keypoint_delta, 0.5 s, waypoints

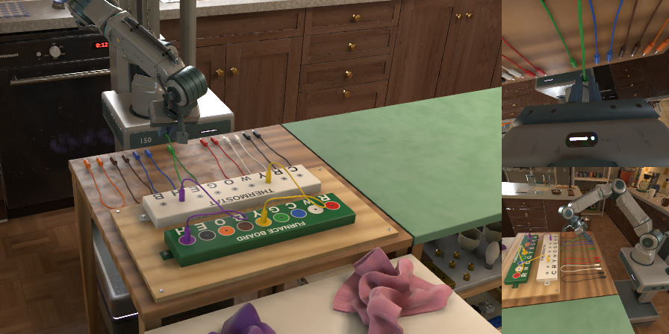R -176 691 1399, -29 77 56, -93 -8 -37, 11. Base. Camera 770, 2 49 87, 100 -5 0

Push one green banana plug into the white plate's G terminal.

R536455482527551373546550391 B500500500
